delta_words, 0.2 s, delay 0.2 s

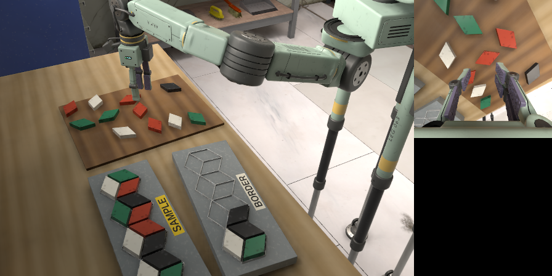R -193 613 974, 1 100 0, 23 0 97, 50. Camera 712, 0 63 78, 100 0 0

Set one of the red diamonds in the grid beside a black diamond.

R left 43 down 25 away 66 ccw 17 tipleft 1
